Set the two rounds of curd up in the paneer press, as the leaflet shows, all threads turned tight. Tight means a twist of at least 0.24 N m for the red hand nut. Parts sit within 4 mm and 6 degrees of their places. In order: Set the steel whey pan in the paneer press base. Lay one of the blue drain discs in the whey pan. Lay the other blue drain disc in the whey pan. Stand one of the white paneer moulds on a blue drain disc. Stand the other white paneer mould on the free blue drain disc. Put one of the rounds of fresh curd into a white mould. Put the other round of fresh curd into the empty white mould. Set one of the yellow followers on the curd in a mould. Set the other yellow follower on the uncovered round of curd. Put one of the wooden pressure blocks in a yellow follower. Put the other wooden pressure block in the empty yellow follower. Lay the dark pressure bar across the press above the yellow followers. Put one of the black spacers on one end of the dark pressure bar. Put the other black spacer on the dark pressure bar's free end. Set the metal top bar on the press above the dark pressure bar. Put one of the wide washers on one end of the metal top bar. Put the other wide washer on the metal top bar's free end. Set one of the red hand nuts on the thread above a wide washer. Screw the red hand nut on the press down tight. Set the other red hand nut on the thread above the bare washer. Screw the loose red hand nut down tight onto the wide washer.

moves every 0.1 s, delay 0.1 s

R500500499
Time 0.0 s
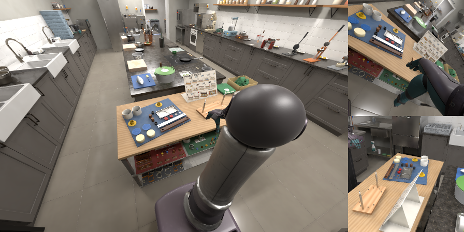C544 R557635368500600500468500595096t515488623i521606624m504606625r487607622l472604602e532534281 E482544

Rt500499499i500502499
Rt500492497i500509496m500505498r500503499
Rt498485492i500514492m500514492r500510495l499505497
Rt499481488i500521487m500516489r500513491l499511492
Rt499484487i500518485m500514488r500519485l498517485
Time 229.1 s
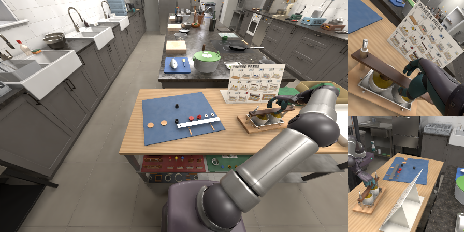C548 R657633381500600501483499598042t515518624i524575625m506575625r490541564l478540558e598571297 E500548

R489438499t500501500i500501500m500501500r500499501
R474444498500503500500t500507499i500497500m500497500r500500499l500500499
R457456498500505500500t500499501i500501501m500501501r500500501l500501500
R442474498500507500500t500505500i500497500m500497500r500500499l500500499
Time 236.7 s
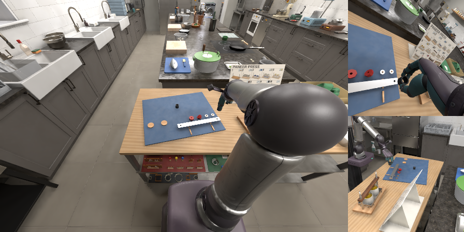C548 R571622377499600500538500592019t515527624i525562626m507562625r490543556l478542551e539532275 E500548

R568473496
R567473496
R567473496
R567473495
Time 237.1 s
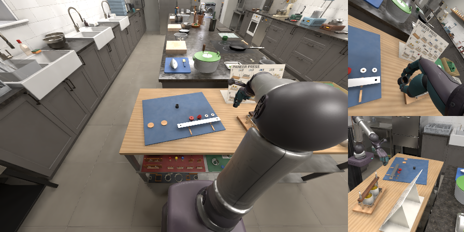C548 R590615376499600500538500593019t515527624i525562626m507562625r490543556l478542551e544533277 E500548

R567475495
R564481495
R558488496
R543498497
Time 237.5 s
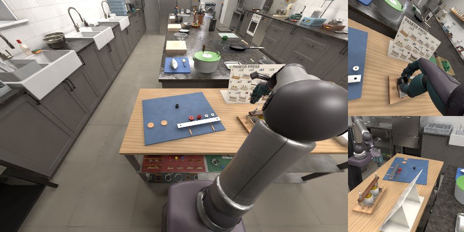C548 R611607376499600500538500593019t515527624i525562626m507562625r490543556l478542551e552536282 E500548

R527505498
R512507498
hold
R501501498
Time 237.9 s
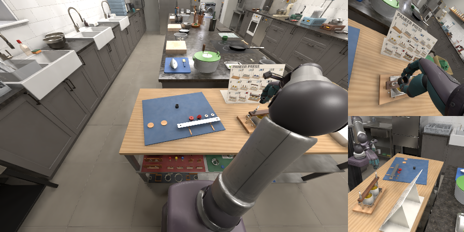C548 R625606375499600500538500593019t515527624i525562626m507562625r490543556l478542551e557538286 E500548

hold
Rt505522493i497485495
hold
hold
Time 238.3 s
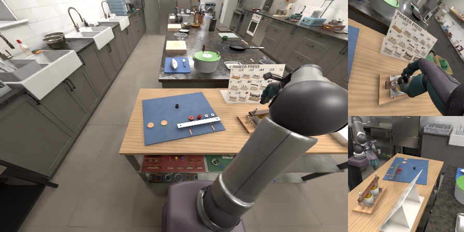C548 R625607375499600500538500593019t515527624i525562626m507562625r490543556l478542551e558538286 E500548

hold
R499499499
R498499499
hold
R499499498
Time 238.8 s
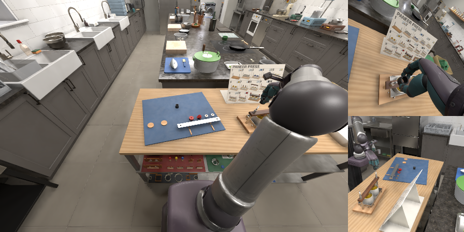C548 R625607375499600500538500593019t516527624i525562626m507562625r490543556l478542551e558538286 E500548

hold
hold
R500503499501500501500
R499508499503500502500
R499515499503500503500
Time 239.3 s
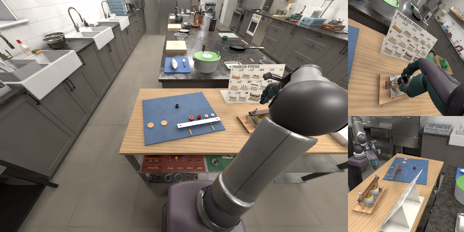C548 R625607375499600500538500593019t516527624i525562626m507562625r490543556l478542551e558538286 E500548

R499520499503500503500
R499523499
R500525499502500501500
R500526499
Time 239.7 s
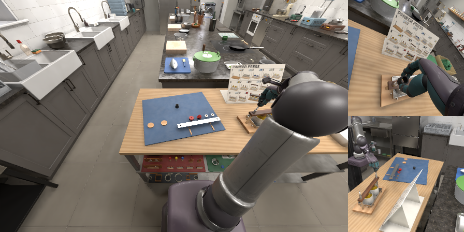C548 R625613375496600503538498593019t516527624i525562626m507562625r490543556l478542551e559539286 E500548

R500526499t502522493i497484494m499493498
R500526499
R499526498
R499523498
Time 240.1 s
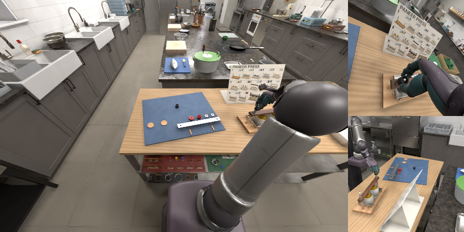C548 R625621375496600504538498593019t515528624i525561626m506562626r490543556l478542551e562540287 E500548

R499519498
R500511499
R500506499t504516496i497488496m500494498
Rt501506499i499496499m500498499
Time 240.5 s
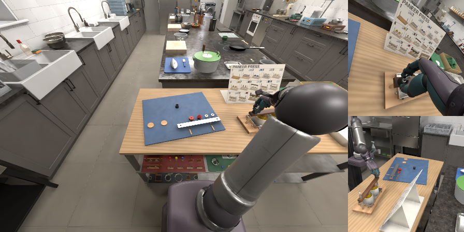C548 R625627375496600504538498593019t514528624i525561626m506562626r490543556l478542551e563541288 E500548

Rt500499500i500501500m500501500
Rt499497500i500503500m500504500
Rt500496500i500505500m500505500
Rt500490500i500513499m500512500r500498504l500498504
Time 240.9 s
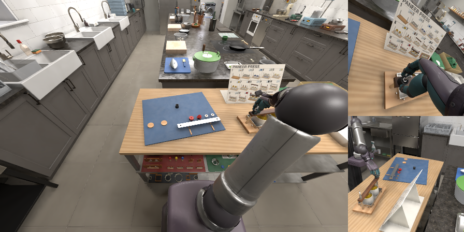C548 R625628375496600504538498593023t514525625i525564626m506564626r490543556l478542551e564541288 E500548

Rt501494500i499510500m500509500r500499504l500499503
Rt501498500i499505500r500498507l501498505
Ri499500500l500500503
Rr500499505l500500503
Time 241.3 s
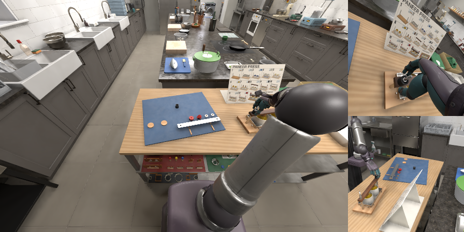C548 R625629375496600504538498593041t515518625i524575626m506574626r490541561l478540555e564541288 E500548

Rt500501500r500500502l500500502
R499498499r500500502
R499493499l501500501
R497486499l501500501
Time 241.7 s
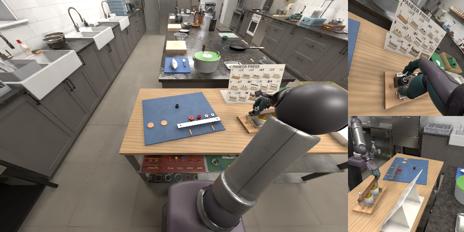C548 R625629375496600504538498593039t515520625i524574626m506574626r490540565l478540558e564541288 E500548

R489479502500499500500
R476475507500497499500l500499501
R459481514500495499500
R445492519499493499500
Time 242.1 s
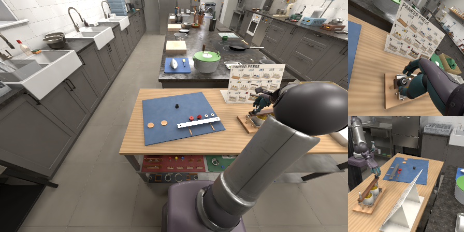C548 R622623376496600504537497593039t515520625i524574626m506574626r490540566l479539559e561540287 E500548

R437502522499493500500
R434509523499492499500
R433512523500492499500
R432513523500492499500
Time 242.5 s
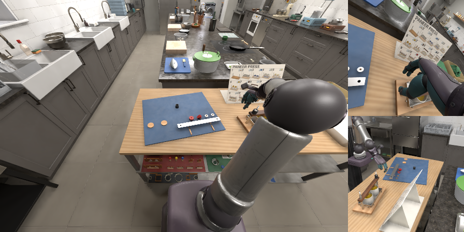C548 R607622382497600503531498595039t515520625i524574626m506574626r490540566l479539560e554538287 E500548

R432514523500491500500
R432514523500491500500
R433514523500491499500
R433514523499491499500
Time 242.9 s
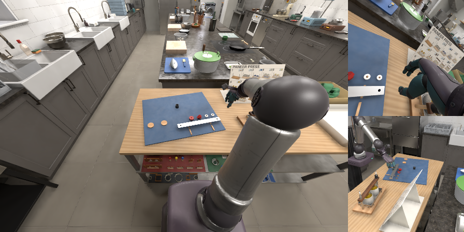C548 R583627390497600503521498598039t515520625i524574626m506574626r490540566l479539560e549537289 E500548

R433514523499491499500
R433514523500491499500
R433514523500491499500
R432514523500491500500
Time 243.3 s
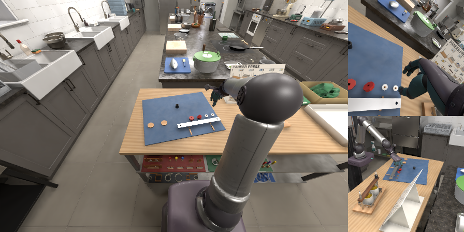C548 R561632398498600501511499599039t515520625i524574626m506574626r490540566l479539560e544539293 E500548

R432514524500491500500
R433514524500491500500
R433514523500491499500
R433514523500492499500
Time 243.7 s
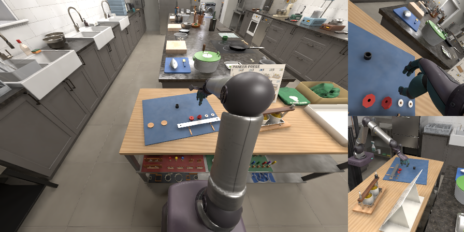C548 R540636405499600501501499600039t515520625i524574626m506574626r490540566l479539560e537542300 E500548

R433515523500492499500
R434517522500493500500
R440520521500493500500
R448523518500494500500
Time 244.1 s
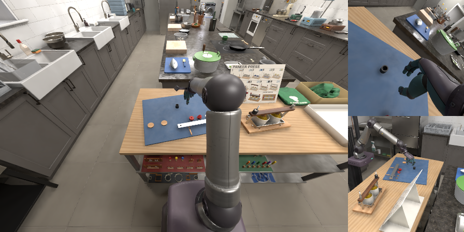C548 R519641413500600500492500600039t515520625i524574626m506574626r490540566l479539560e528547308 E500548

R463523512
R478520507500497500500
R490513503
hold
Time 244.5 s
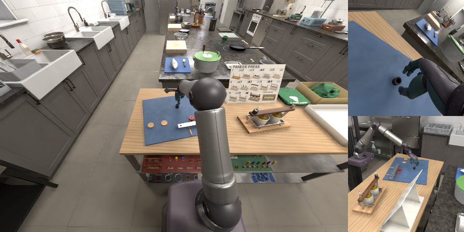C548 R505649418500600499487501599039t515520625i524574626m506574626r490540566l479539560e522553314 E500548

hold
R501500499
hold
hold
hold
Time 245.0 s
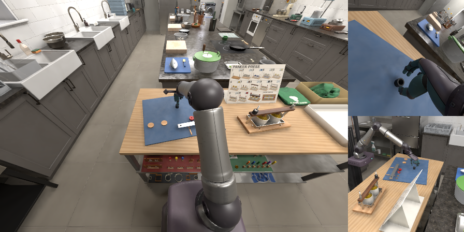C548 R504651418500600500486500599039t515520625i524574626m506574626r490540566l479539560e521554315 E500548

hold
R502499499
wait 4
R501502499
R501507499
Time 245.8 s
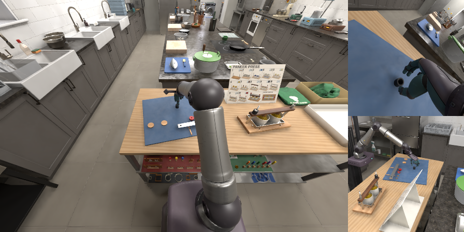C548 R504651418500600500486500599039t515520625i524574626m506574626r490540566l479539560e521554315 E500548

R501514499
R501518499501501500500t500505500i500494500m500494500
R501518499
R501515498t500505500i500494500m501494500
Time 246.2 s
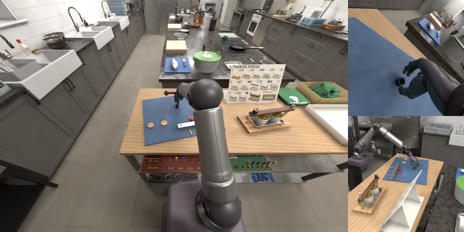C548 R504654418500600500486500599037t515521625i524572626m506573626r490540566l479539560e521556317 E500548

R501509499t500505500i500494500m501494500
Rt500504500i500494500m500494500
Rt500505500i500494500m500494500
Rt500505499i499497499m500497499
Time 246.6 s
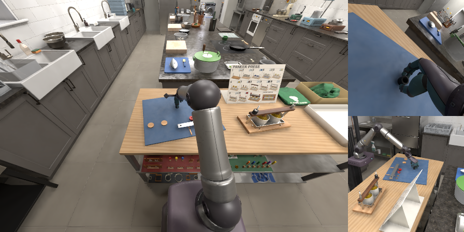C548 R504658418500600500487500599024t515526625i524565626m507565626r490540566l479539560e521557318 E500548

Rt501513496i499494498m500495497r500501498l500501498
Rt502521493i498491496m499491495r500500497l501500497
Rt502522493i498490497r500500497l501501497
Rt502522493i498489497m499489496r500500497l501501497
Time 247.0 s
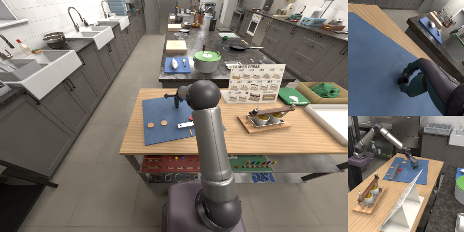C548 R504658418500600500487500599020t515528624i524563625m506564625r490540564l479539557e521557318 E500548

R501498499r500500497
R502493499m500490496r500500497l500500498
R504486498r500500497l500500498
R513474496500501500500
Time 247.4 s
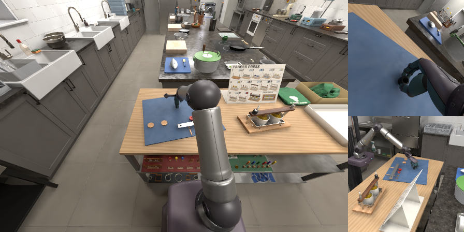C548 R504658418500600500487500599020t516528624i524563626m506563625r490540561l479540555e521557318 E500548

R526465493500503500500t501521493r500501497l500501498
R542463490500504500500
R555465487500505501500
R563469485500505501500r499501499l500501499
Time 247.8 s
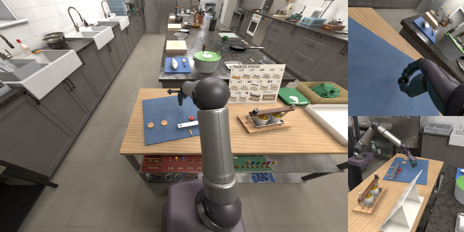C548 R513648416500600500490500599020t516528624i524563626m506563625r490541557l479541552e524552313 E500548

R567471484500506500500
R568473484500506500500
R568474484500507500500i498488496r500501499
R569474484500507500500
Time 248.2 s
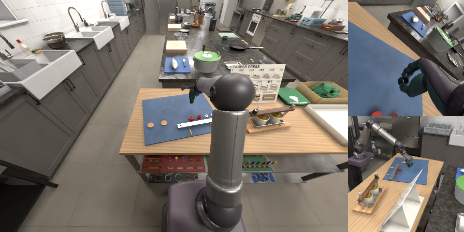C548 R533639412500600501496499600020t516528624i524563626m506563625r490542556l478542551e534546307 E500548

R569474483500507500500
R569474483500507500500
R569474483499507500500
R568474484499508500500e516495487
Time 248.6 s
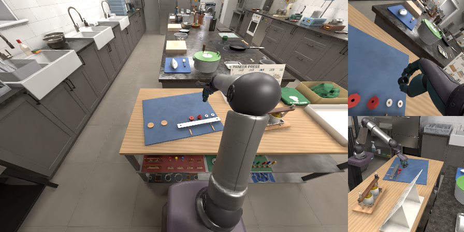C548 R555631407500600501504499600020t515528624i524563626m506563625r490542556l478542551e542542301 E500548

R568474484500508500500e514496489
R568474483500508500500
R569474483500508500500
R569474483500507500500
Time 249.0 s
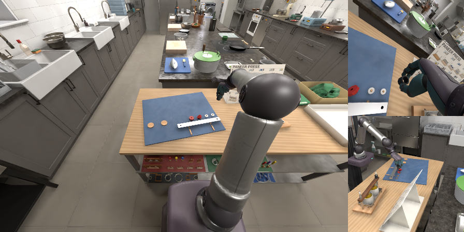C548 R577623402500600500513500599020t515528624i524563626m506563625r490542556l478542551e548541297 E500548

R568474483500507500500
R568474483500507500500t500521493r500501500
R568474484500508500500
R568474484500508499500
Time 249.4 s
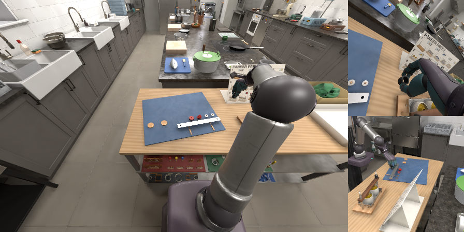C548 R598614398500600500520500598020t515528624i524563626m506563625r490543556l478542551e553541295 E500548

R568475483500508499500
R568474483500507500500
R568474483500507500500
R568475483500506500500
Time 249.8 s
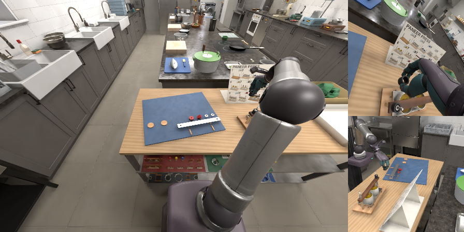C548 R620606393500600500529500596020t514528624i524563626m506564625r490543556l478542551e560543296 E500548

R568477483500506500500
R565482484500506500500
R559489485501505500500
R543499488501504500500
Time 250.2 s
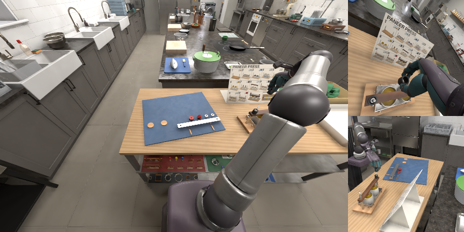C548 R641600388500600500535500594020t514528624i524563626m506564625r490543556l478542551e571549299 E500548

R527506492
R513507496500502499500
hold
hold
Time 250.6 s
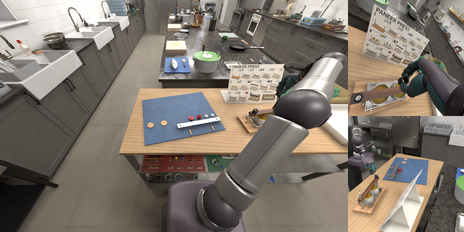C548 R650601386500600501537500593020t514528624i524563626m506564625r490543556l478542551e577554300 E500548

hold
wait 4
R497499498
hold
hold
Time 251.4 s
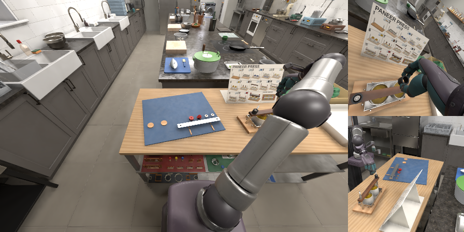C548 R651601386500600500538500592020t514528624i524563626m506564625r490543556l478542551e577554300 E500548

R498499499
hold
hold
B500497500
B500487500
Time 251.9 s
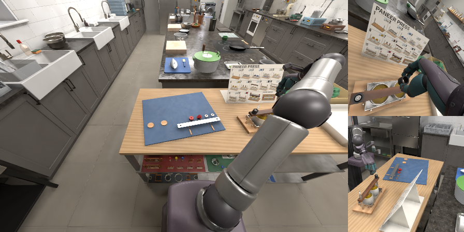C548 R650602386500600500538500592020t514528624i524563626m506564625r490543556l478542551e577553300 E500548

R500499499 B500472499
B500457499
B500447499
B500443499
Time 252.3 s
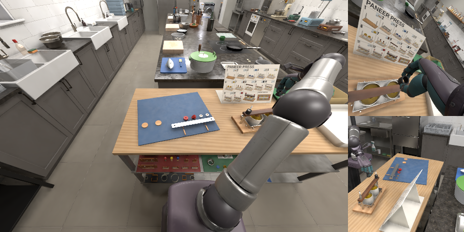C548 R651601386501600500538499592020t514528624i524563626m506564625r490543556l478542551e578553300 E500548

B499444499
B499451499
B500462499
B500477499
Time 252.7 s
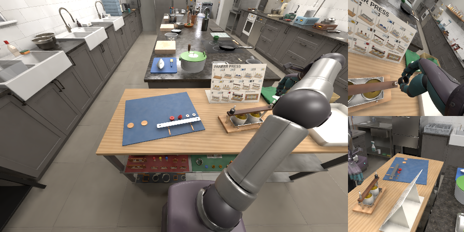C548 R650602386500600500538500592020t514528624i524563626m506564625r490543556l478542551e574553300 E500548

B500491500
hold
hold
hold
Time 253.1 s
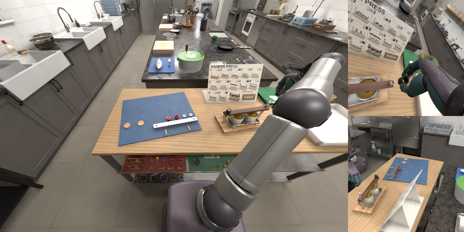C548 R650601386500600500538500592020t514528624i524563626m506564625r490543556l478542551e576553300 E500548

hold
hold
hold
R498503500
R498508502500499500500
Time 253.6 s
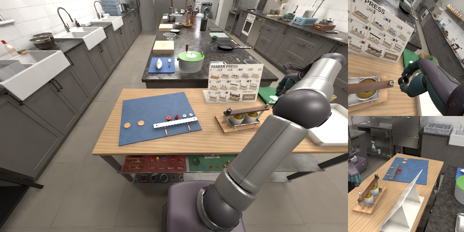C548 R650601386500600500538500592020t514528624i524563626m506564625r490543556l478542551e577553300 E500548

R497512504
R497513504
R497510503500499500500
hold
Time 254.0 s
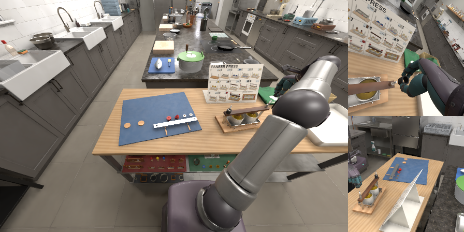C548 R650605387500600500537500593020t514528624i524563626m506564625r490543556l478542551e577554301 E500548

Rt502521494i498487496
hold
hold
hold
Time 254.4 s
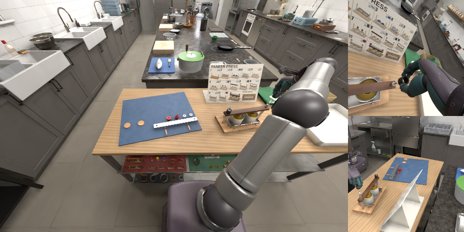C548 R649606388500600500537500593020t514528624i524562626m506563625r490543556l478542551e577554301 E500548

R500503499501500500500
R500509499501500501500
R500516499502500501500
R499521499
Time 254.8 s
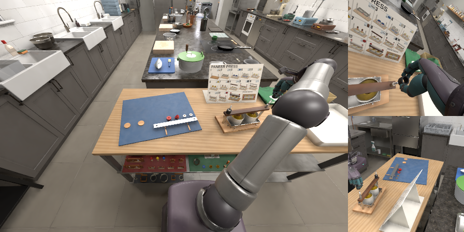C548 R649607388500600501537500593020t514528624i524562626m506563625r490543556l478542551e577554301 E500548

R499524499
R499525499
R499526499
R499526499t503522493i498488496m500491497
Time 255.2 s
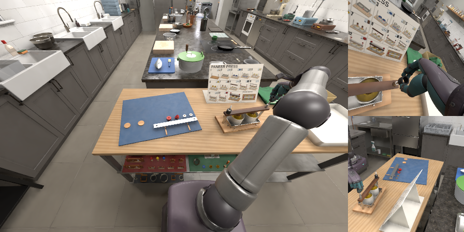C548 R650615388499600502537499593020t514528624i524562626m506563625r490543556l478542551e578554301 E500548

R499525499
R499525499t502519494i498490496m500492497
R499522499t502515496i499491497m500494498
R499518499
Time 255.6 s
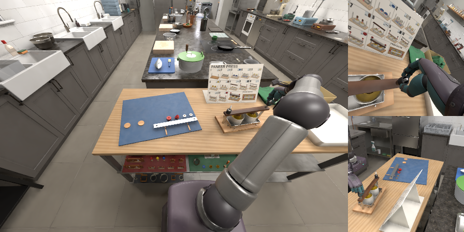C548 R650623388499600502537499593020t515528624i523562626m506564626r490543556l478542551e579555301 E500548

R499511499
Rt501512497i498493498m500495498
R499502499500501500500t500504499i499498499m500498499
R499500499t500499500i500501500m500501500
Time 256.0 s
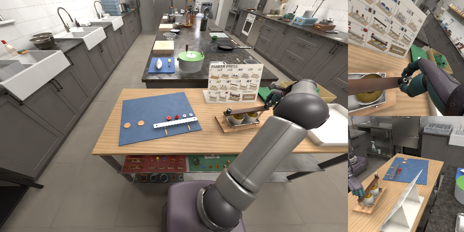C548 R650628388499600502537499593021t515528624i524563625m506564626r490543556l478542551e580556301 E500548

Rt500497500i500503500m500503500
Rt500495500i500505500m500505500
Rt500491500i500511500m500510500r500498503l501498502
Rt500495500i500508500m500507500r500499503l500499503
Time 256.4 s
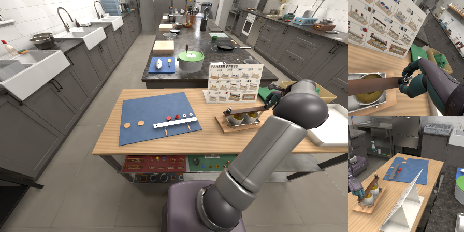C548 R650628388499600502538499593028t515524625i524566626m506567626r490543556l478542551e580556302 E500548

Rr500498506l500498505
Rt500501500r500499504
hold
Rr500500502l500500502
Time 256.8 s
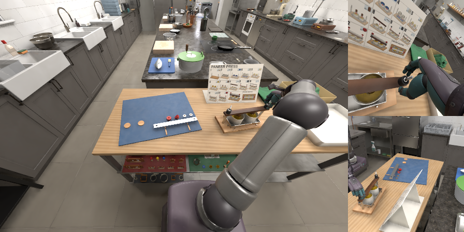C548 R650628388499600502538499593040t515519625i524574626m506574626r490541562l478540556e580556302 E500548

R499498499r500500502
R499493499r500500502l501500502
R499484499r500500502
R499469499
R499455499l500500501
